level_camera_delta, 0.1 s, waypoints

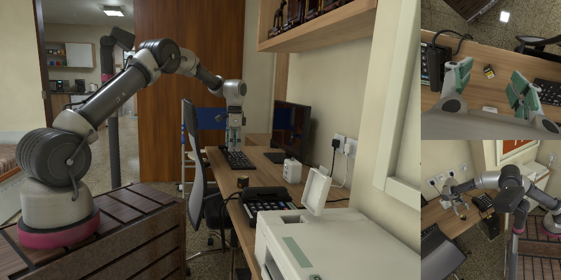R 105 276 1137, 0 100 0, -5 0 100, 78. Camera 471, 0 22 98, 100 -2 0

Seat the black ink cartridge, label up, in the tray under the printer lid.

R543564508501433499500
